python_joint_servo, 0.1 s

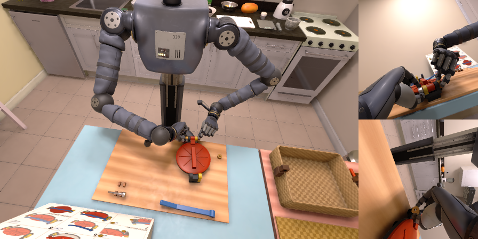R joints 41 13 -70 86 93 -82 -136, 330 100 47, -3 64 -77, -100 -5 -1, 8, tips 14 31 124, 15 63 125, 7 46 63, -10 43 56, -22 42 51. L joints 4 60 -85 111 -101 -69 151, 322 173 45, 70 -46 -54, -62 -3 -78, 6, tips 16 -32 124, 16 -62 125, 6 -45 63, -10 -42 56, -22 -41 51. Torso joints 815. Camera 811 55 770, -64 1 -77, -5 100 5
right.servo_j([0.718, 0.225, -1.214, 1.508, 1.631, -1.429, -2.381])
right.gripper.move(0.008)
right.move_thumb(0.014, 0.031, 0.124)
right.move_index(0.015, 0.063, 0.125)
right.move_middle(0.007, 0.046, 0.063)
right.move_ring(-0.010, 0.043, 0.056)
right.move_little(-0.022, 0.042, 0.051)
left.servo_j([0.067, 1.040, -1.480, 1.930, -1.759, -1.199, 2.635])
left.gripper.move(0.006)
left.move_thumb(0.016, -0.032, 0.124)
left.move_index(0.016, -0.062, 0.125)
left.move_middle(0.006, -0.045, 0.063)
left.move_ring(-0.010, -0.042, 0.056)
left.move_little(-0.022, -0.041, 0.051)
torso.move(0.815)

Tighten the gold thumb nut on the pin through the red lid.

right.servo_j([0.711, 0.284, -1.269, 1.691, 1.423, -1.315, -2.331])
right.gripper.move(0.011)
right.move_thumb(0.013, 0.028, 0.124)
right.move_index(0.015, 0.065, 0.125)
right.move_ring(-0.011, 0.042, 0.056)
left.servo_j([0.082, 1.106, -1.461, 2.050, -1.573, -1.064, 2.588])
left.gripper.move(0.009)
left.move_thumb(0.016, -0.029, 0.124)
left.move_index(0.016, -0.064, 0.125)
left.move_ring(-0.010, -0.042, 0.057)
